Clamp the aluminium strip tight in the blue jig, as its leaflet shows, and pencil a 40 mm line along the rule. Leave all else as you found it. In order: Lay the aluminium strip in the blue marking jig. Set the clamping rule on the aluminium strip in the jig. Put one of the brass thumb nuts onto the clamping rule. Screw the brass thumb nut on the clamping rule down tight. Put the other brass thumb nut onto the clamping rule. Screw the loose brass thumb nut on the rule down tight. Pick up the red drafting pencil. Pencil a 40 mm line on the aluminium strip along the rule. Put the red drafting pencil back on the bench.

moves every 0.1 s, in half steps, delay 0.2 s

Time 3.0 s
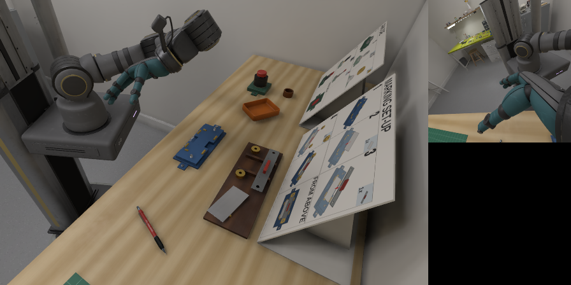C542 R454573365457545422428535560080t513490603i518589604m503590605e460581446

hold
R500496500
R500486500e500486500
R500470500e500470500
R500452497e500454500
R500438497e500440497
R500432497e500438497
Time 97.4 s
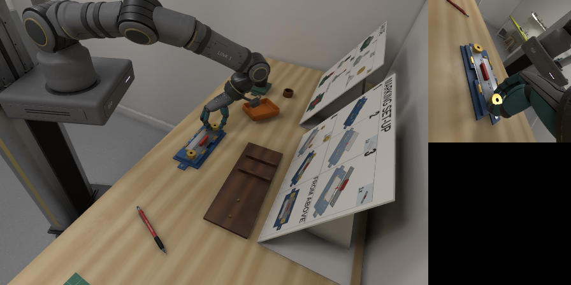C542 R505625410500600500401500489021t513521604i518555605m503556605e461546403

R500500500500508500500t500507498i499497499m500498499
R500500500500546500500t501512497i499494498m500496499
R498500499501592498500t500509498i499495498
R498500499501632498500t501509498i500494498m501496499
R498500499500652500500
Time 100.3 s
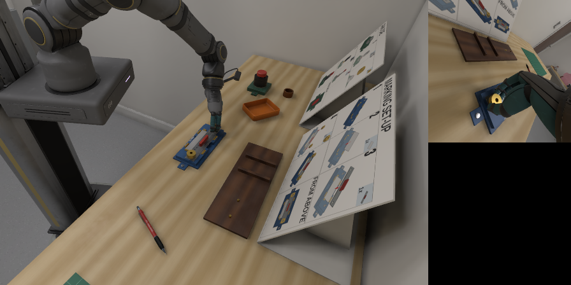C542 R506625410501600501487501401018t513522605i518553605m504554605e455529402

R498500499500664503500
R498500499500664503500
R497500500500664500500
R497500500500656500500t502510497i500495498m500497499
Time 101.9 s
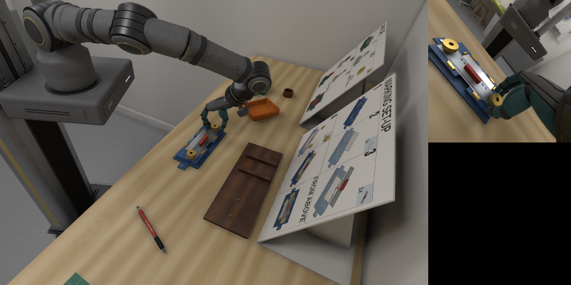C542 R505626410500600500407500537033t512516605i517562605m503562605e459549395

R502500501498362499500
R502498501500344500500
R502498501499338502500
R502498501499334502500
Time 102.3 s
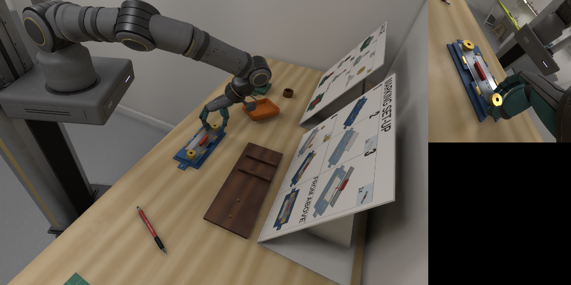C542 R505626410501600500400501490033t513516605i518562605m503562605e461547401

R502498501497334500500
R502498501500334500500
R499498502500334500500e457418480
R499498502500336500500
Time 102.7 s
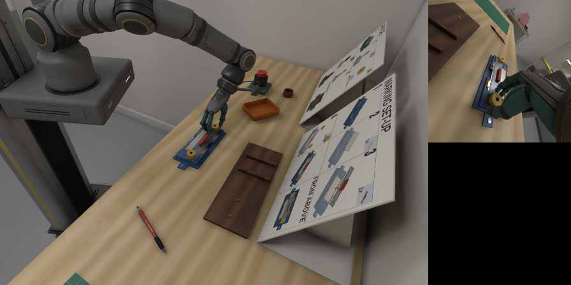C542 R506626410500600500433500426033t513516605i518562605m503562605e459539403

R497498503500336500500
R496498505499336502500
R495500503499334502500e430432459
R495500503500334500500
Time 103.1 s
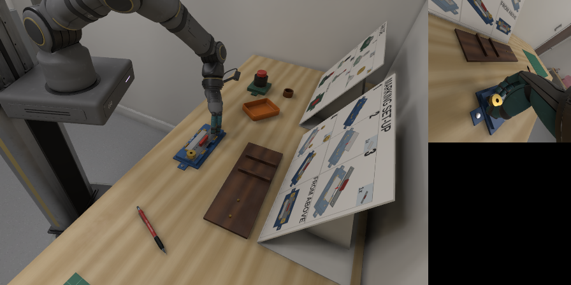C542 R506626410501600500511500401033t513516605i518562605m503562605e453527400

R493500502500334500500e426458445
R493500502500334500500
R492500501500336500500
R491500498502336501500
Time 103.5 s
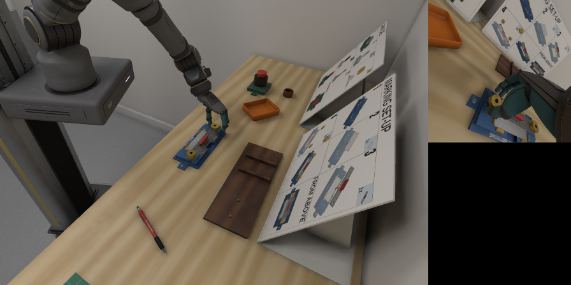C542 R506625410500600500582500443033t513516605i518562605m503562605e443518394

R493500496502336501500
R494500492500334500500e485548440
R495500491500334500500e509562452
R498500490501336498500e533572470
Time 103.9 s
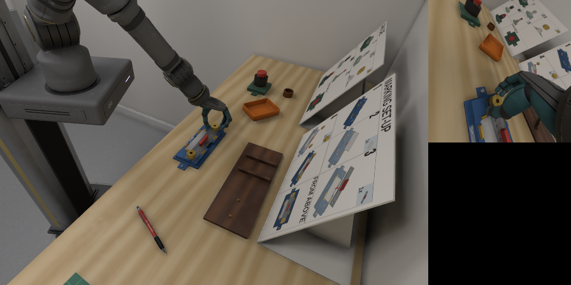C542 R505625411500600500597500523033t513516605i518562605m503562605e435518385

R501500490503336500500e553580487
R502500491502336501500e571588505
R502500491500336500500e585590527
R504500493499336502500
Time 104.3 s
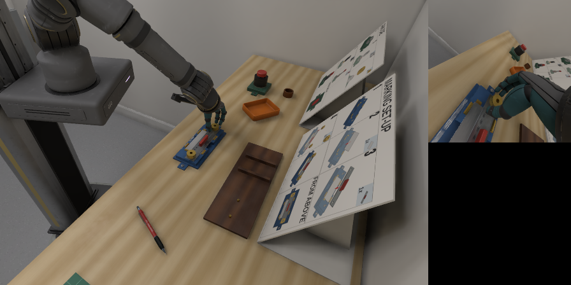C542 R505626411501600500547500588033t513516605i518562605m503562605e437527379

R504500493499336502500
R505500497499336502500
R504500498499336502500
R506500500499338502500t500504500i500496500m500496500
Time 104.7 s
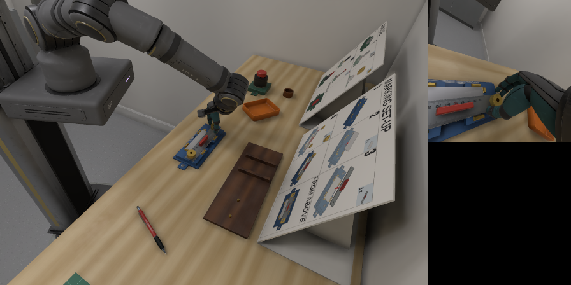C542 R504626410501600500464501593033t513516605i518562605m503562605e449539384

R504500501499338502500t500506500i500495500m500495500
R506498502499350502500i500495500
R505498504499392502500t500505500i500494500m500495500
R505498504499436502500t499500500i500494500m500495500
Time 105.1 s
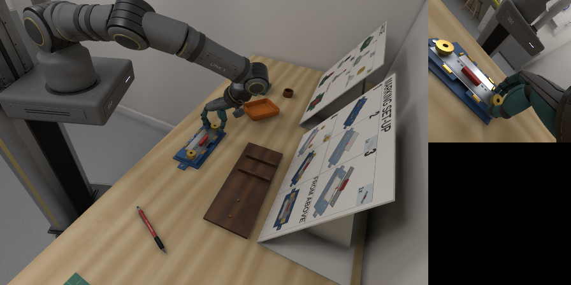C542 R505626409501600500407501536028t513519605i518560605m503560605e459547397

Rt499499500i500494500m500495500
Ri500494500m500495500
Rt499504499i500498499m500500499
Rt500510498i499496498m500499499
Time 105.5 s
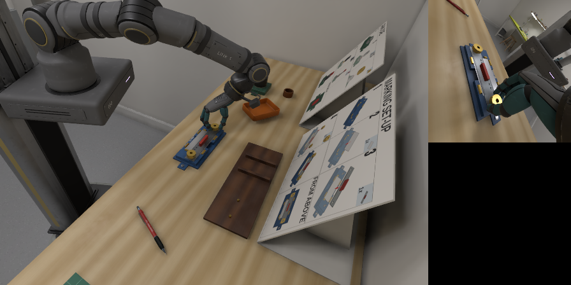C542 R505625409500600500401500490021t513520605i518554606m503555605e461546403

Rt501515496i499493497m500497498
Rt501515496i499491497m500495498
Ri499490497
hold
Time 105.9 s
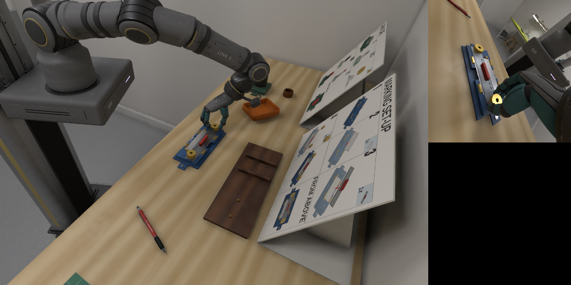C542 R505625409500600500401500488019t513522604i518553605m503555605e461546403

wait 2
R500500503500548500500
R499500502501594498500
R499500502501636498500
R499500502501654498500t500511498i500492498
R499500502502662501500t500512497i499491497
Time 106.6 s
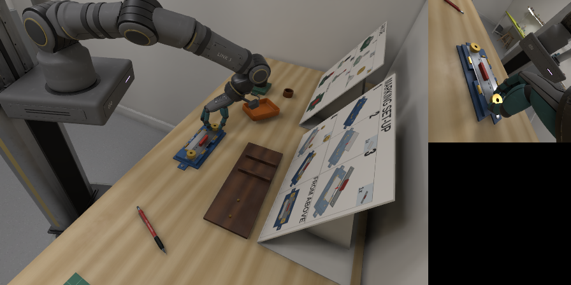C542 R505626409500600499400500504018t514523604i518553605m503554605e461547402

R500500503502664501500t500513497
R502500501502666501500e421442410
R502498501503666500500
R502498501503666500500
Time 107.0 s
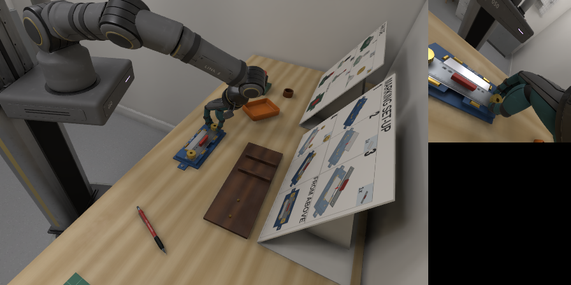C542 R505626410501600499432501574018t513523604i518553605m503554605e455544390

R502500501503666500500
R503500500503666500500
R503500500500666500500
R501500498500664500500
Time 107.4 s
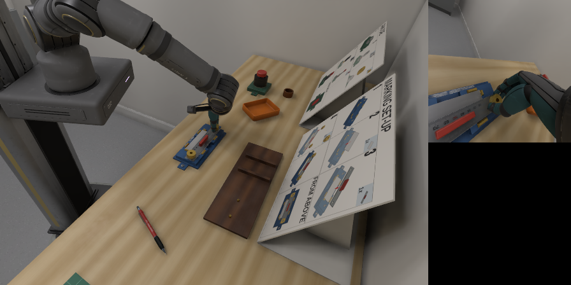C542 R505626410500600500510500600018t514523605i518553605m503554605e442533380

R503500497500664500500
R501500496500664500500
R501500496500664500500e521458562
R501500493498664499500
